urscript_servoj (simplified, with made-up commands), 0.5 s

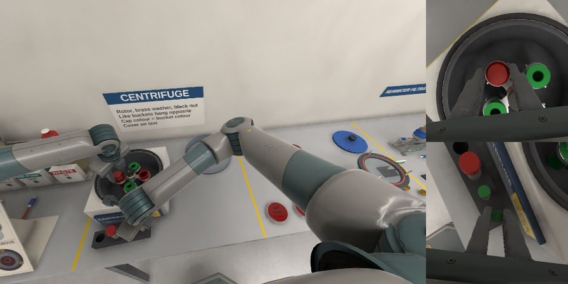R joints 69 2 -104 112 -135 77 68, 423 163 83, 23 26 -94, 75 -66 0, 19. L joints 80 36 -99 104 61 -86 -61, 634 229 133, 22 23 -95, 73 -68 0, 42. Torso joints 867. Base. Head -18 46. Camera 133 -23 743, 66 -22 -72, -31 -95 0
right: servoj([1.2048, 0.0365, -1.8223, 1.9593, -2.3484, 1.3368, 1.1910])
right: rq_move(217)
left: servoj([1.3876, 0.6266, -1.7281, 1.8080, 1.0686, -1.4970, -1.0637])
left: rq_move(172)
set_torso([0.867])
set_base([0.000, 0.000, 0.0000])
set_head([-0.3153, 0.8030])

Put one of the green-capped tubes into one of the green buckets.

right: servoj([1.2731, 0.0270, -1.7653, 2.0195, -2.2685, 1.4013, 1.2389])
right: rq_move(233)
left: servoj([1.4354, 0.6999, -1.7175, 1.8796, 1.0998, -1.5067, -1.1350])
